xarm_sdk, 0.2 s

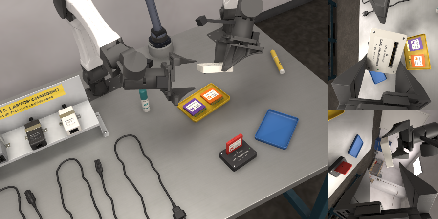R 405 -105 222, 37 91 -21, -38 35 85, 75. L 414 -12 212, 37 -51 -78, -83 20 -53, 70. Camera 1064 -492 918, -62 27 -73, 50 86 -11
right.set_servo_cartesian([405.5, -104.6, 222.3, 103.8, 28.6, 164.5])
right.set_gripper_position(850)
left.set_servo_cartesian([413.5, -12.2, 212.3, -146.0, -20.1, -117.0])
left.set_gripper_position(790)

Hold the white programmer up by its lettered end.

right.set_servo_cartesian([405.2, -104.0, 222.4, 103.7, 28.6, 164.6])
right.set_gripper_position(702)
left.set_servo_cartesian([413.7, -12.3, 211.6, -146.1, -20.1, -116.9])
left.set_gripper_position(676)
